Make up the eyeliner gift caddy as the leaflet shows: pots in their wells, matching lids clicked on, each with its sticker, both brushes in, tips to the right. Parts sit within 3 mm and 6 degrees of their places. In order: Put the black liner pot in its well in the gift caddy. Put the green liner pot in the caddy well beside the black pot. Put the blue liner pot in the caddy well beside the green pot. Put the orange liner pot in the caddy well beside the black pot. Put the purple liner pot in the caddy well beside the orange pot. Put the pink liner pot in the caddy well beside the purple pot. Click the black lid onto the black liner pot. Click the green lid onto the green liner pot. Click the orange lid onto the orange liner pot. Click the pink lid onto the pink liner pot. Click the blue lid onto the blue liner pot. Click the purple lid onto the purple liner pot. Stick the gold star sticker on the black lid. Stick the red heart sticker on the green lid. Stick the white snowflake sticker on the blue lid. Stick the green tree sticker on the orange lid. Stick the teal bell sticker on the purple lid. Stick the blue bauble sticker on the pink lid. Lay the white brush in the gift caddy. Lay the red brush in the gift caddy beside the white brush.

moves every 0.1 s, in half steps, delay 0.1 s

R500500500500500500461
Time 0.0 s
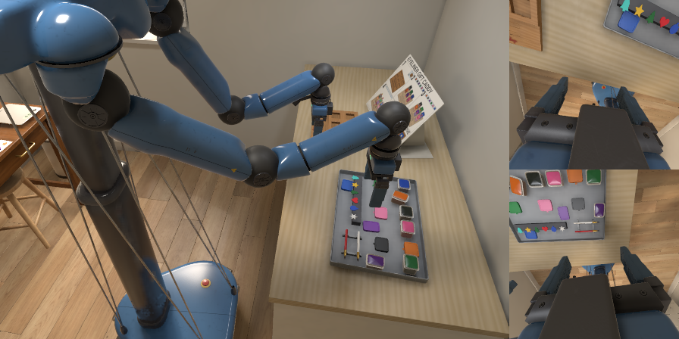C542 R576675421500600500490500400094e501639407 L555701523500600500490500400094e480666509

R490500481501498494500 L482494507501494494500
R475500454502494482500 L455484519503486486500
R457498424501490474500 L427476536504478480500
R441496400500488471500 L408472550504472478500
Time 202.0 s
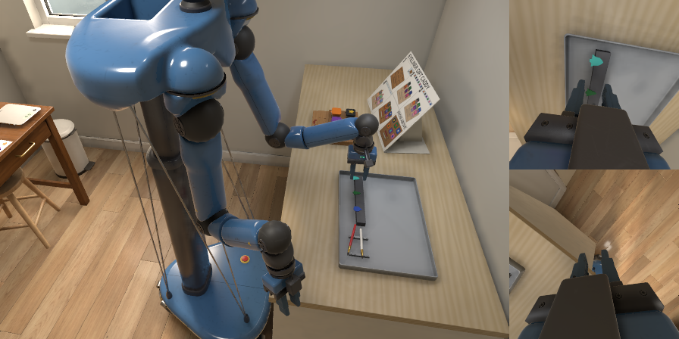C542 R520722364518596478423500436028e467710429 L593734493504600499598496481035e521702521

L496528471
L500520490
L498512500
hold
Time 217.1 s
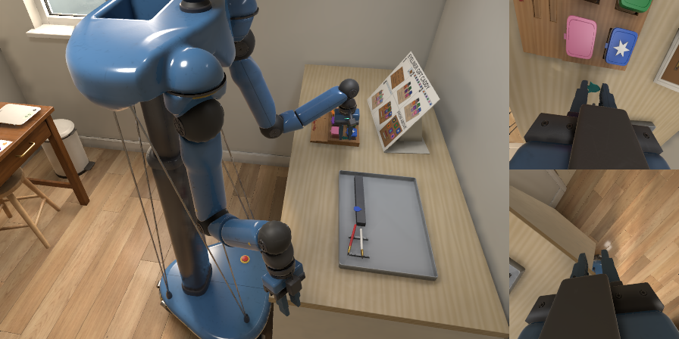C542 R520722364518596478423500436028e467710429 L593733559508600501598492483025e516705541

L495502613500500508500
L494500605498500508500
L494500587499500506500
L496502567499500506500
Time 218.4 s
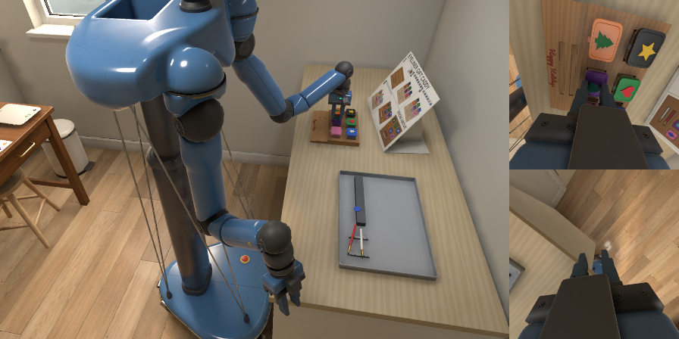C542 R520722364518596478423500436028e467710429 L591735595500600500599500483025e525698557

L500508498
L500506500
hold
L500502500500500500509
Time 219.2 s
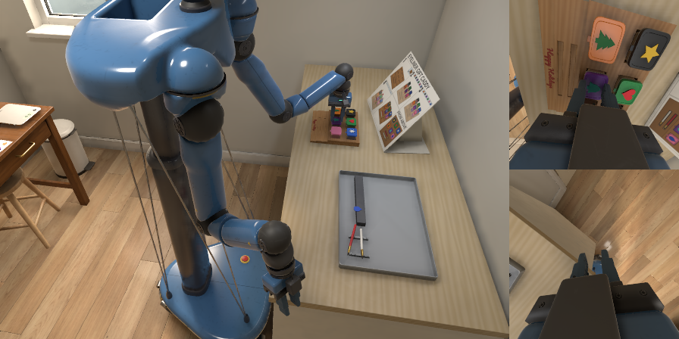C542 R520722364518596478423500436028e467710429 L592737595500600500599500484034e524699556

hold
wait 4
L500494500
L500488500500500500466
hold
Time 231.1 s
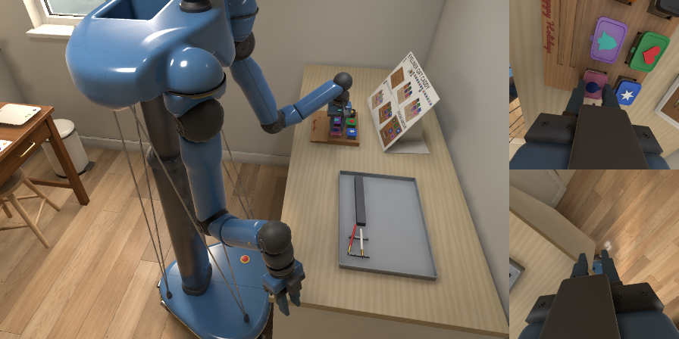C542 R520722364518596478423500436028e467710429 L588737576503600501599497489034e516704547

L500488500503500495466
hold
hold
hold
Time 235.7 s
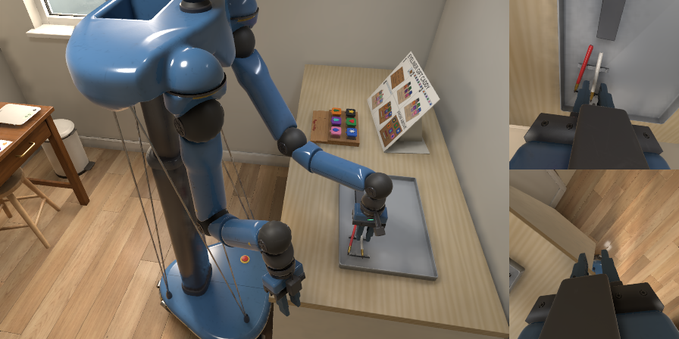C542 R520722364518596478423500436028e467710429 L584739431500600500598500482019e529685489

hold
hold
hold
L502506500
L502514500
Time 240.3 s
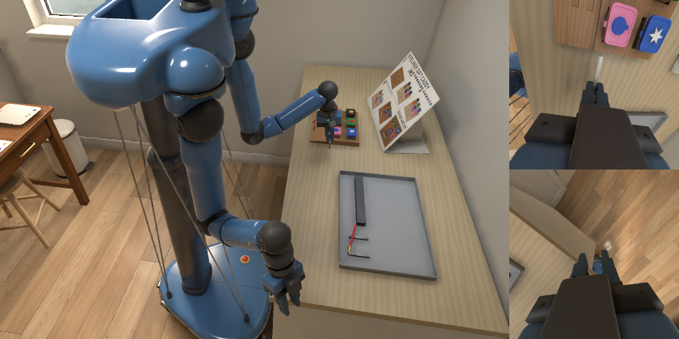C542 R520722364518596478423500436028e467710429 L576731555516599502597485482007e497709537

L491500629507500504500
L490502625507498506500
L492502619505498507500
L493502601503500507500
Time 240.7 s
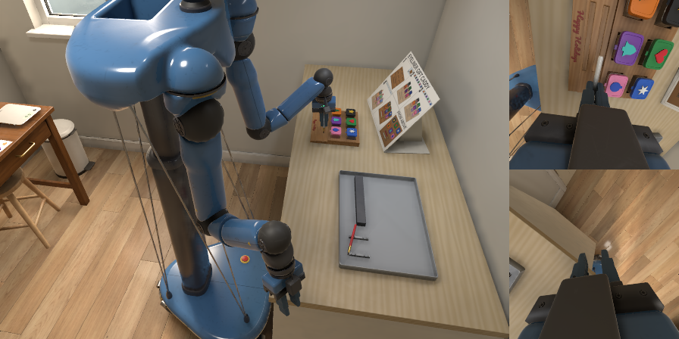C542 R520722364518596478423500436028e467710429 L575732582513599506598489482007e503708543

L493504580501500506500
L495506554499500506500
L498506530499500504500
L499504514
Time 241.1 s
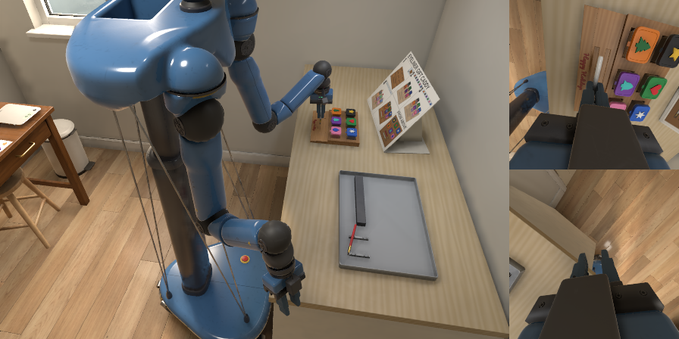C542 R520722365518596478423500436028e467710429 L574733597508600505598493482007e509706551

hold
L500500500500500502500
hold
hold
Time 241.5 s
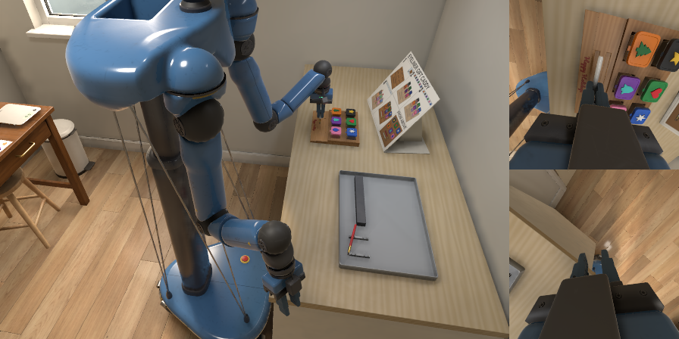C542 R520722364518596478423500436028e467710429 L574733598507600505598494482007e510705552

hold
L500528500494500507500
L500552500489500514500
L500550500
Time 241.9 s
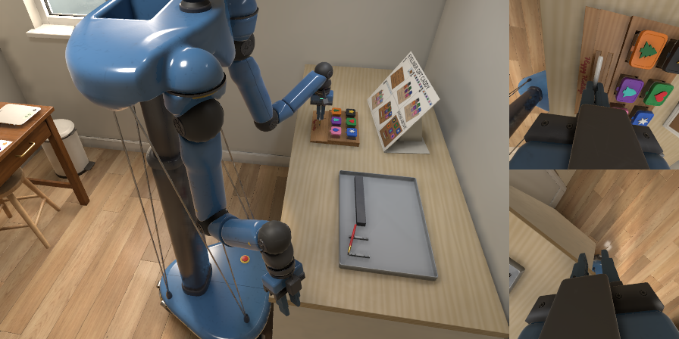C542 R519722364518596478423500436028e467710429 L573738598503600502598497482007e510705552

L500534502
L498522500500500500500
L500510500
L500504500
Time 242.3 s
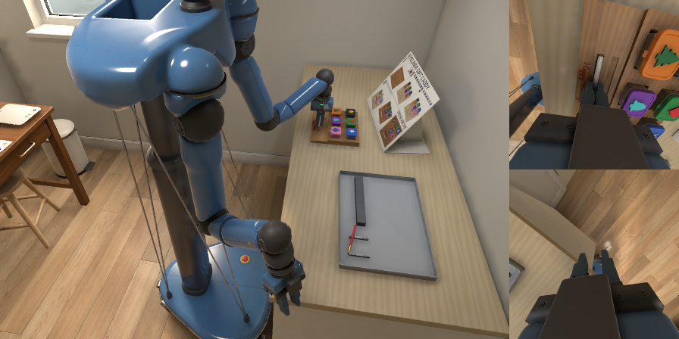C542 R520722365518596478423500436028e467710429 L574744598500600500598500482007e511705552

L500504500500500500504
hold
hold
hold
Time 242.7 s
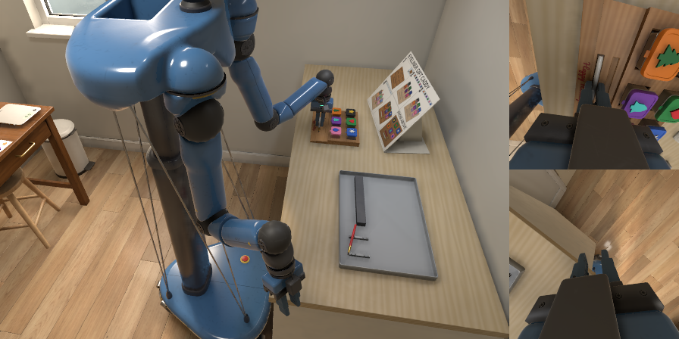C542 R520722364518596478423500436028e467710429 L574745598500600500598500482011e511705552

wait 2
L500488500
L501472496500500500518
L500452482506500493500
L501440457511502486500
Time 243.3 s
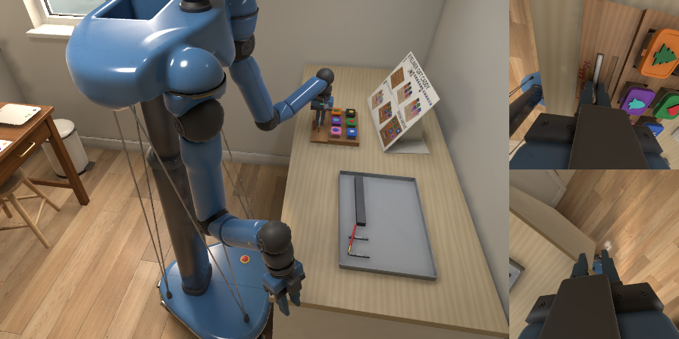C542 R520722365518596478423500436028e467710429 L574743598500600500598500482011e511705553

L502452421510504484500
L503474388505504487500
L503490376500504492500
L504498372497506493500
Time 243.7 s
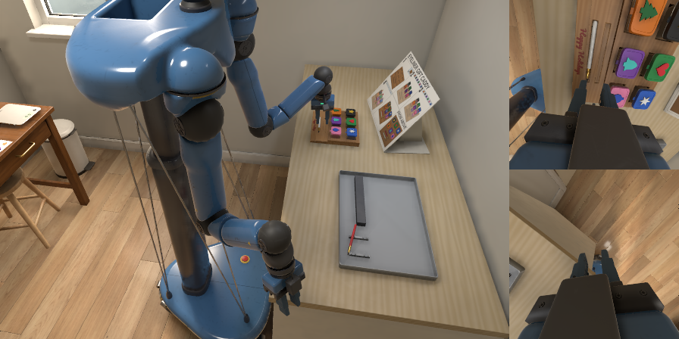C542 R519722364518596478423500436028e467710429 L574733582511599506597490480029e503708544

L504502372495506495500
L504502372495506497500
L504502372494506499500
L502502372494506501500
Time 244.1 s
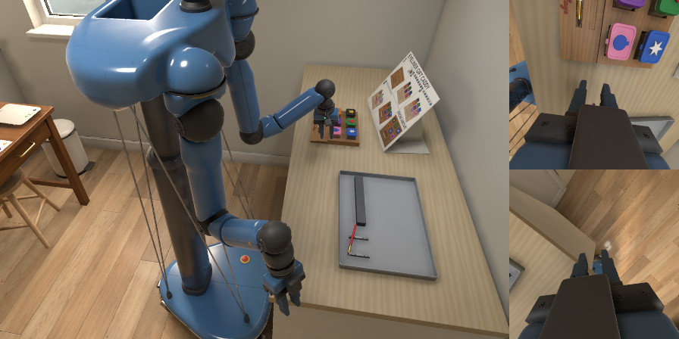C542 R520722364518596478423500436028e467710429 L575732554515599504596486476029e495709536

L504500372492504500500
L504500372492504500500
L504500372494506501500
L504500372493506503500
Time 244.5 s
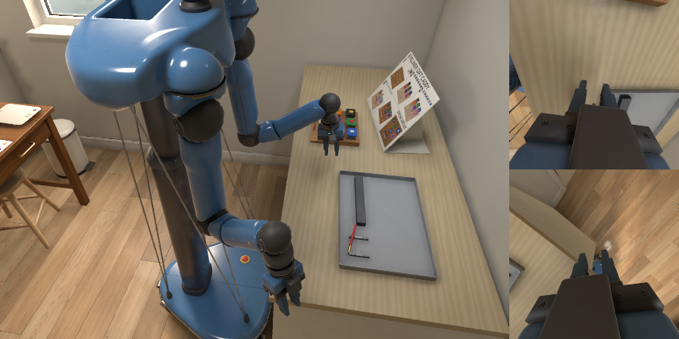C542 R520722364518596478423500436028e467710429 L575732527515599500595485473029e495710534

L504502372493506503500
L504502372493506503500
L504500372495506505500
L505500370498506508500
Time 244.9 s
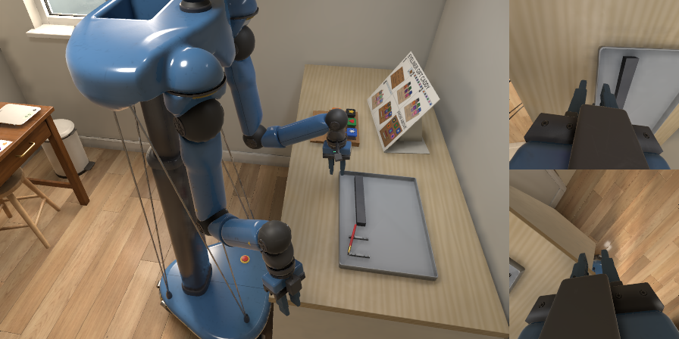C542 R520722364518596478423500436028e467710429 L576733499513599495594486469029e501709529

L505500370500504508500
L504500372500504508500
L504500372504506511500
L502500372507506514500
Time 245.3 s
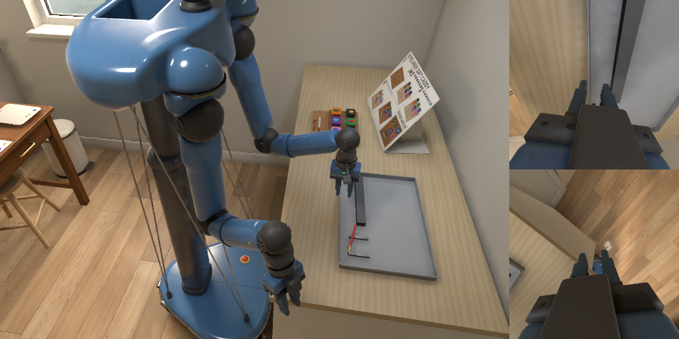C542 R520722364518596478423500436028e467710429 L576733471508600496594491466029e511704517

L504500374506504509500
L504502382503504505500
L502508402
L501514425
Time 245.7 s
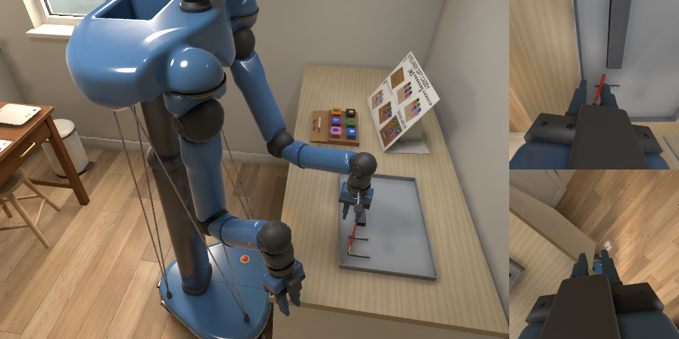C542 R520722364518596478423500436028e467710429 L577733444500600501593500462029e522695499

L502520453
L500520480
L499512494
L500504498
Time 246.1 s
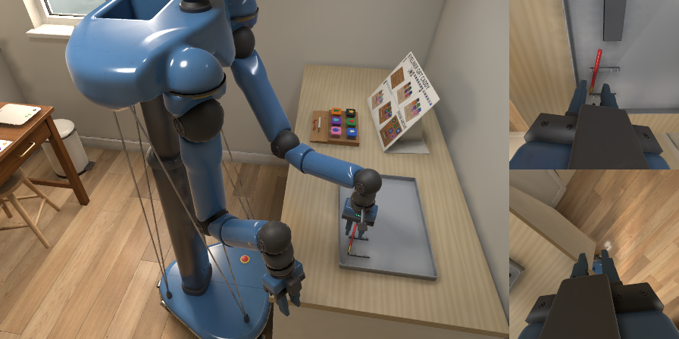C542 R520722364518596478423500436028e467710429 L577737433500600501592500462029e524690492

hold
hold
hold
L495510493516500493490
L492520488529500490500
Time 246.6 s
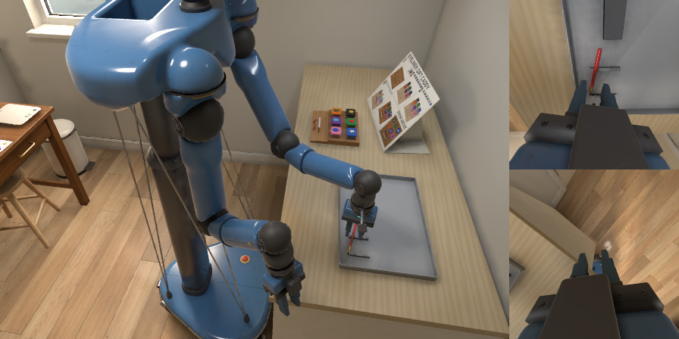C542 R520722364518596478423500436028e467710429 L577738433500600500592500462029e524690492

L494524491520500492500
L498524498
L501522504
L501518506500500500500
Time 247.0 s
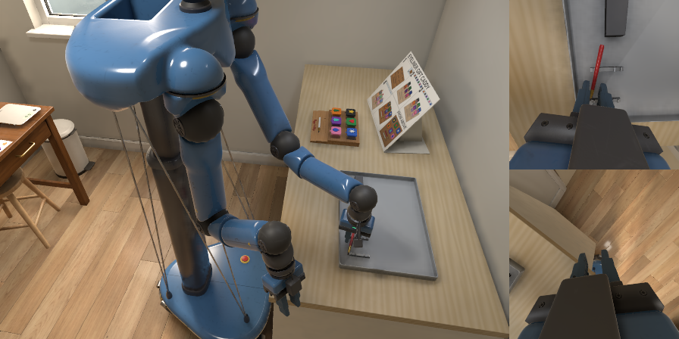C542 R520722364518596478423500436028e467710429 L576743431506599514592500462019e524687486

L501514504
L500508500
L500504500
L500502500500500500488
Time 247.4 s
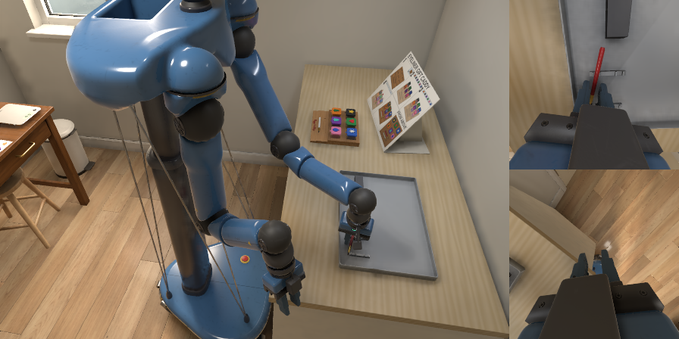C542 R520722365518596478423500436028e467710429 L576746432506599514592500462019e524687487

hold
hold
hold
hold
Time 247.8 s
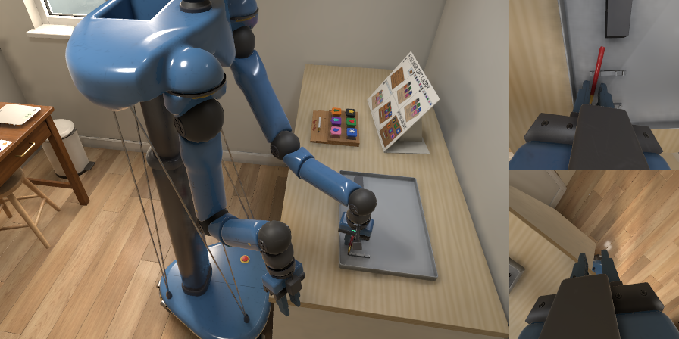C542 R520722364518596478423500436028e467710429 L576746432506599514592500462017e524687487

hold
hold
L500500500500500500497
hold
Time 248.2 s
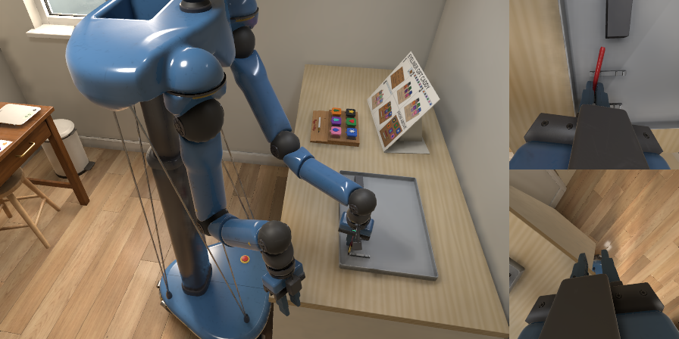C542 R520722364518596478423500436028e467710429 L576746432506599514592500462007e524687487

hold
L498496500
L498494500
L496488501
L494484501
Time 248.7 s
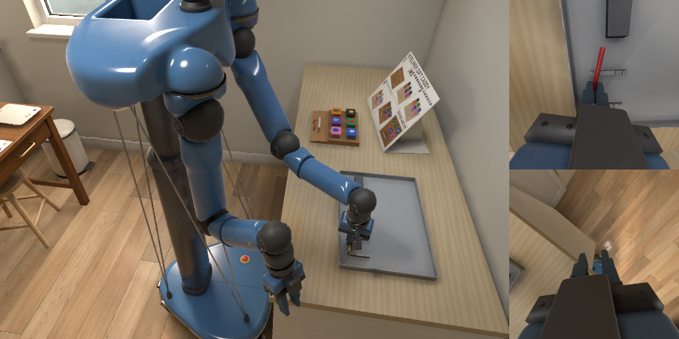C542 R520722364518596478423500436028e467710429 L576745432506599514592500462007e524687487

L494478501
L494472501
L496472501
L497472504
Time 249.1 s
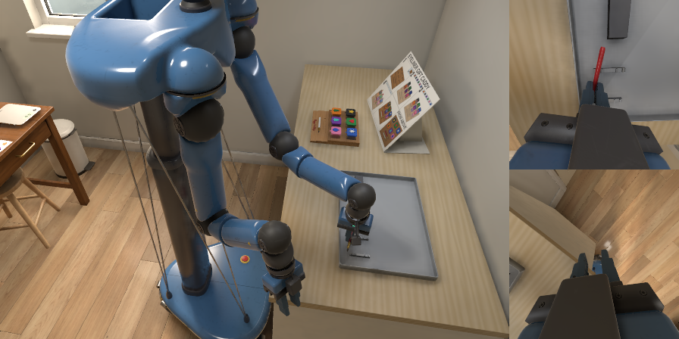C542 R520722364518596478423500436028e467710429 L575740432506599514592500462007e523688487

L499464522
L501460545498498498500
L502472580491496494500
L502486609486496489500
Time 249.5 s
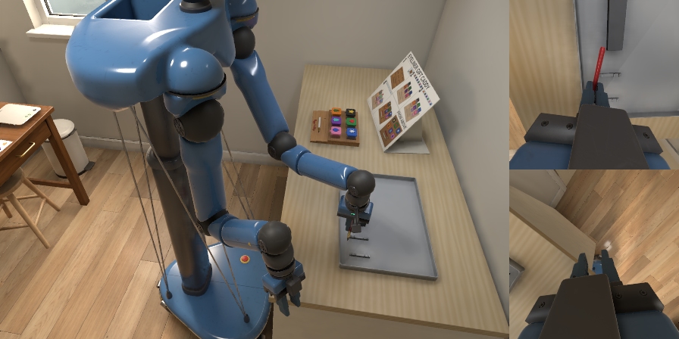C542 R520722364518596478423500436028e467710429 L575733439507599512593498463007e522690491

L501496625486498489500
L500500627490498490500
L501502625494496491500
L501502621497496493500
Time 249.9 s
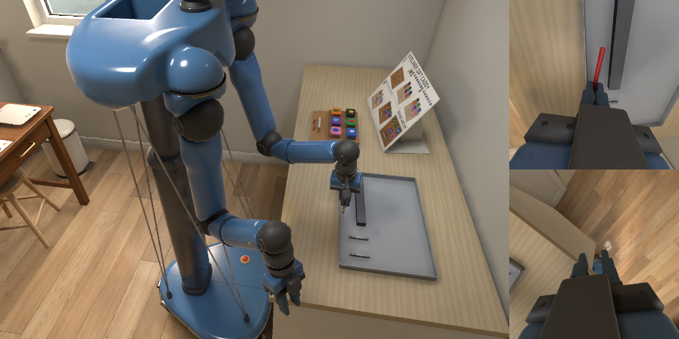C542 R520722365518596478423500436028e467710429 L575731466515599502593487465007e512703511

L503502621499496496500
L503502623500496498500
L501500625500496498500
L501500625502494498500
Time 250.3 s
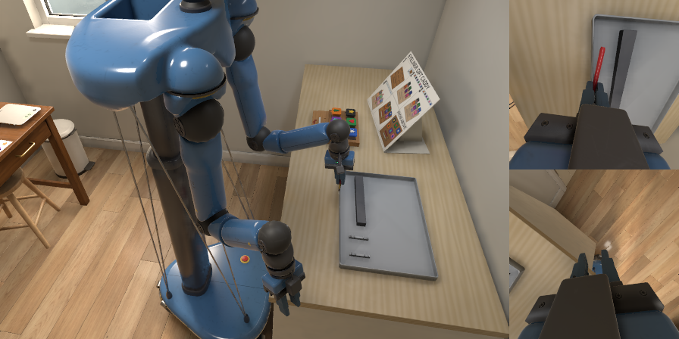C542 R520722364518596478423500436028e467710429 L576732492518598501593484468007e503708525

L502502625
L503502623504494499500
L503502623504494499500
L503500623504494501500
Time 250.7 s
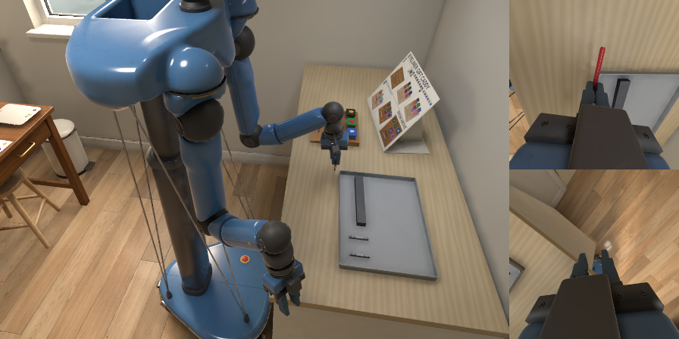C542 R520722364518596478423500436028e467710429 L577732519519598503595483472007e496709532

L501500623504494501500
L501502625504494501500
L502502625504494503500
L502500625503494505500
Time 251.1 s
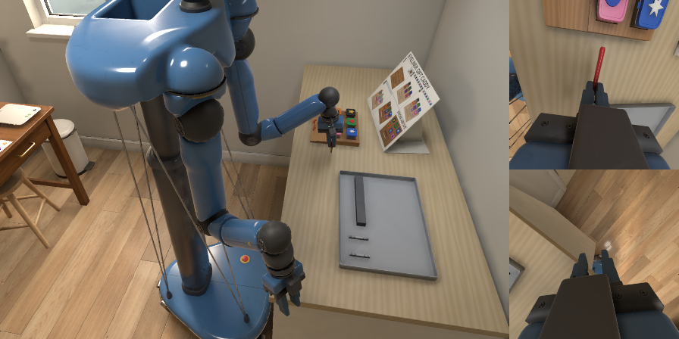C542 R520722364518596478423500436028e467710429 L577732546518598505596484476007e495709535

L502500625501496504500
L503500623501496504500
L504500619501494506500
L503502613501494506500
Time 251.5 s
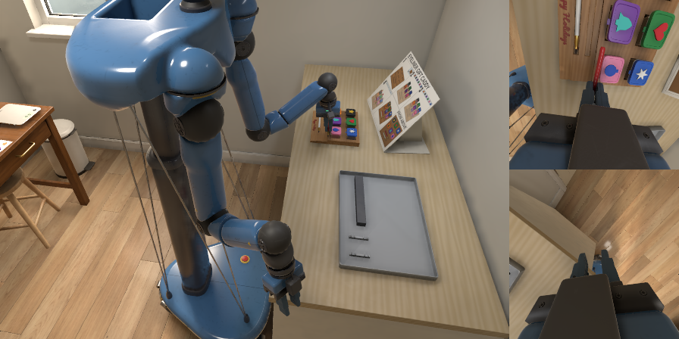C542 R520722364518596478423500436028e467710429 L578732573514599506597488479007e502708541

L502502597501498506500
L503504576498498508500
L502506549499498506500
L500506529499500504500
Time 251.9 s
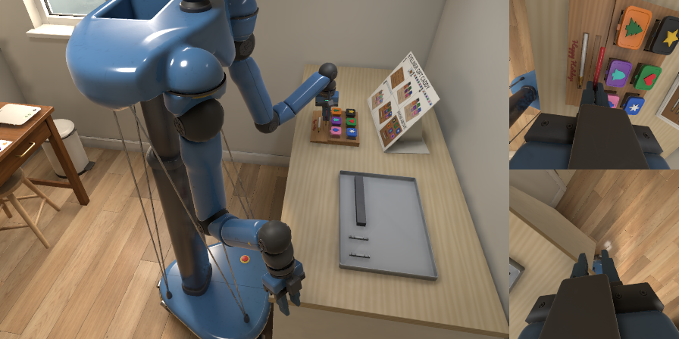C542 R520722365518596478423500436028e467710429 L579733592508600504598493482007e511705549

L500504512
L501502504500500502500
L500502500
hold
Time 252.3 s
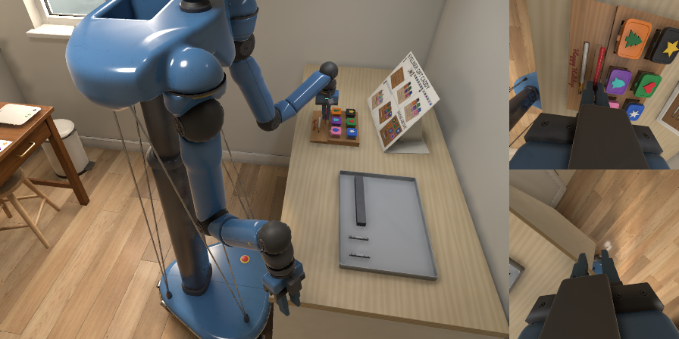C542 R520722364518596478423500436028e467710429 L579734595506600504598494481007e513704552

hold
hold
L498526500496500507500
L498550498493500513500
L500548498494500509500
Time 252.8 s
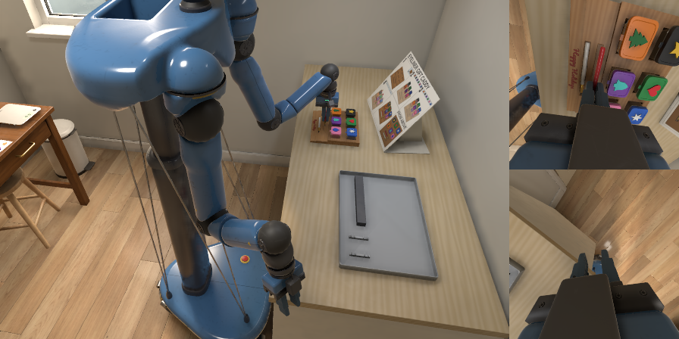C542 R519722364518596478423500436028e467710429 L579738594503600502598498482007e513704552

L500534500
L500520502
L500510500
L500506500
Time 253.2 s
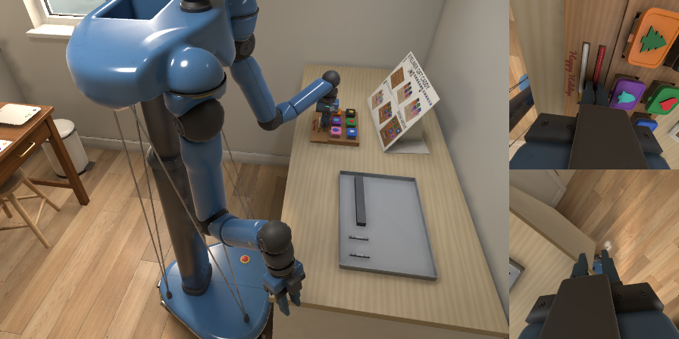C542 R520722365518596478423500436028e467710429 L579744594500600500598500482007e513704552

L500504500500500500504
hold
L500500500
hold
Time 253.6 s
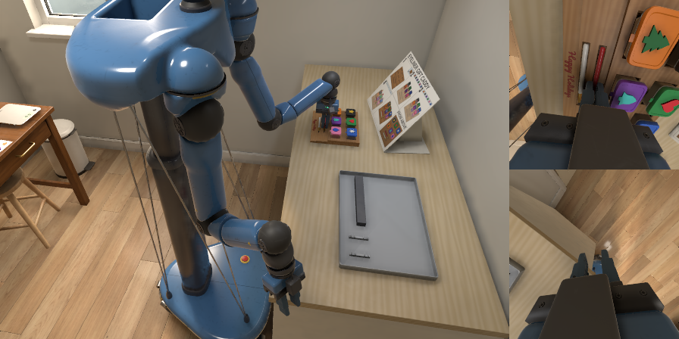C542 R520722364518596478423500436028e467710429 L579745594500600500598500482007e513704552

hold
hold
L498484500
L500468500
L500456500503500495500
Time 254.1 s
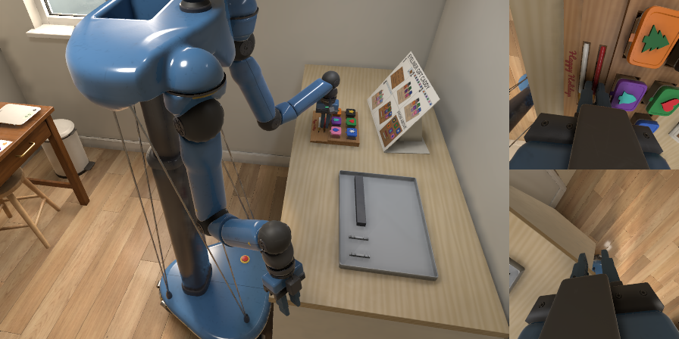C542 R520722364518596478423500436028e467710429 L579744594500600500598500482011e513704552

L501446496506500489540
L504432482512500480540
L508424463516500475540
L513444435511500478540
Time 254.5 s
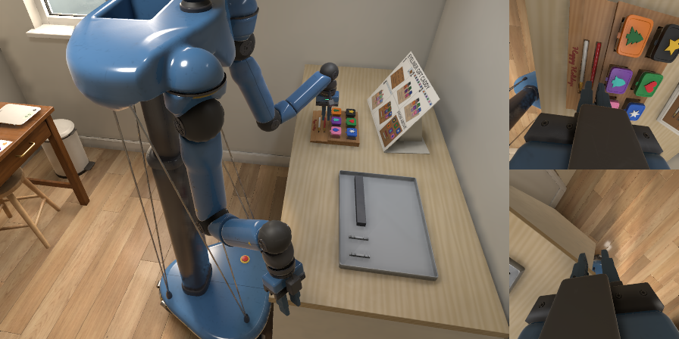C542 R520722365518596478423500436028e467710429 L579732593509599505598492481011e512705550

L518472414503500486540
L520492416497500493535
L516498434496500497500
L511502455496500497500
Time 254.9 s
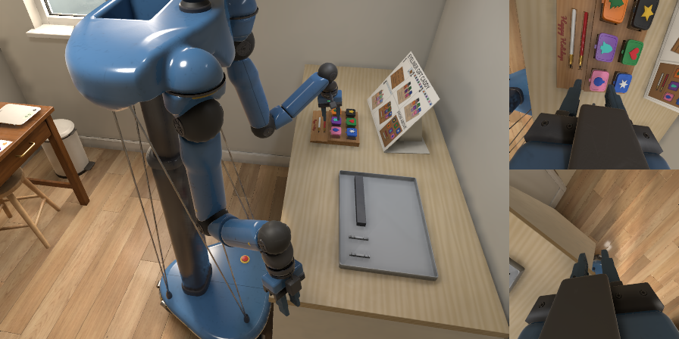C542 R519722364518596478423500436028e467710429 L582724577521597510596481481051e507707544

L505500475
L502500488
hold
hold
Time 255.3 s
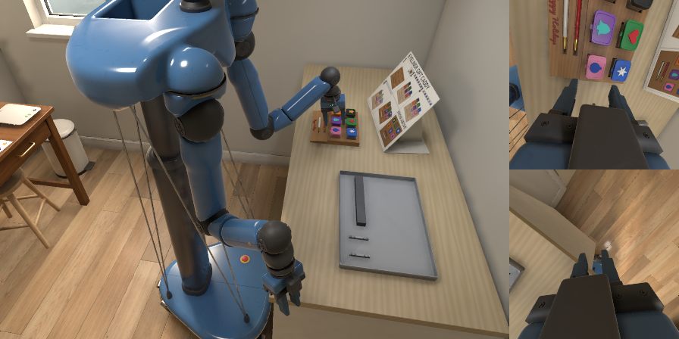C542 R520722365518596478423500436028e467710429 L584724570522597508596480481060e506707542

hold
hold
L500500500500500502500
hold
hold
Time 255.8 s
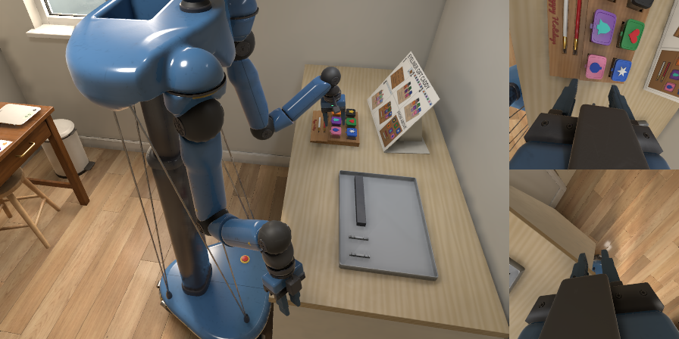C542 R520722364518596478423500436028e467710429 L584724570521597508596481481060e507707542

hold
hold
hold
hold
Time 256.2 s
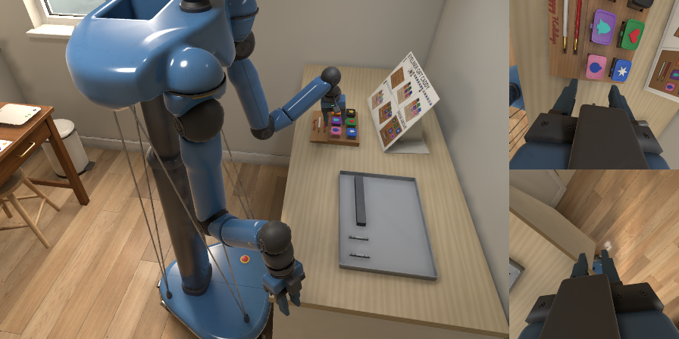C542 R520722364518596478423500436028e467710429 L584724570521597508596481481060e507707542

hold
hold
hold
hold
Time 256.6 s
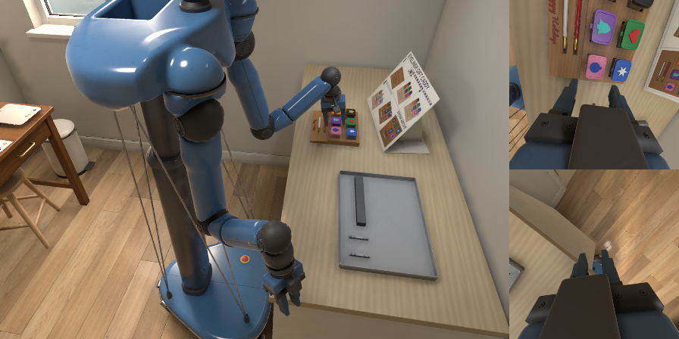C542 R520722364518596478423500436028e467710429 L584724570521597508596481481060e507707542

done
